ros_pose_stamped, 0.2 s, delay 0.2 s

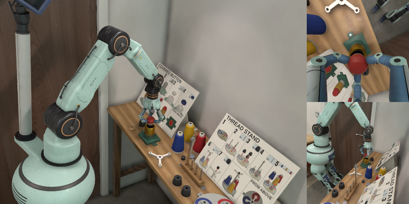R 472 -35 119, 0 -1 -100, -25 97 -1, 41, tips 0 -30 133, 25 14 132, -25 13 132. Base. Camera -537 -894 1051, 65 55 -52, 68 -73 8
pose: {position: {x: 0.4716, y: -0.0347, z: 0.1189}, orientation: {x: 0.128, y: -0.992, z: 0.003, w: 0.001}}
gripper: {position: 0.0413}
thumb: {thumb_x: 0.0000, thumb_y: -0.0296, thumb_z: 0.1328}
index: {index_x: 0.0247, index_y: 0.0144, index_z: 0.1321}
middle: {middle_x: -0.0245, middle_y: 0.0130, middle_z: 0.1320}
base: {forward: 0.0000, left: 0.0000, turn_left: 0.000}

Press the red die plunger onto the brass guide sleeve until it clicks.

pose: {position: {x: 0.4725, y: -0.0345, z: 0.1010}, orientation: {x: 0.128, y: -0.992, z: 0.003, w: 0.000}}
gripper: {position: 0.0265}
thumb: {thumb_x: 0.0000, thumb_y: -0.0137, thumb_z: 0.1239}
index: {index_x: 0.0048, index_y: 0.0033, index_z: 0.1207}
middle: {middle_x: -0.0040, middle_y: 0.0004, middle_z: 0.1188}
